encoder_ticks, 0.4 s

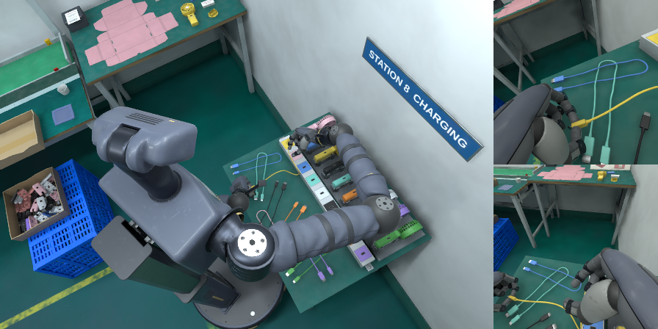R joints 76 34 -98 84 126 -50 -20, 471 -29 190, -55 22 -81, 46 88 -7, 8, tips 15 30 124, 15 63 125, 6 44 74, -10 40 66, -21 39 59. L joints -19 0 -49 109 -54 -95 118, 301 50 28, 30 -14 -94, -36 -93 3, 0, tips 18 -36 106, 20 -54 108, 7 -44 64, -10 -41 58, -21 -41 52. Torso joints 813. Base. Camera 19 -386 1224, 26 39 -88, 65 -75 -14
2910,2436,932,3009,3479,1484,1825,8,15,30,124,15,63,125,6,44,74,-10,40,66,-21,39,59,1836,2049,1495,3284,1436,972,3388,0,18,-36,106,20,-54,108,7,-44,64,-10,-41,58,-21,-41,52,813,0,0,2048

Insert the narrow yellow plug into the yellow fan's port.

2929,2430,852,3049,3427,1569,1954,8,15,30,124,14,64,125,6,44,75,-10,40,66,-20,39,59,1844,2106,1486,3348,1463,1114,3466,0,18,-43,103,20,-47,104,7,-45,63,-10,-43,56,-21,-42,52,814,0,0,2048
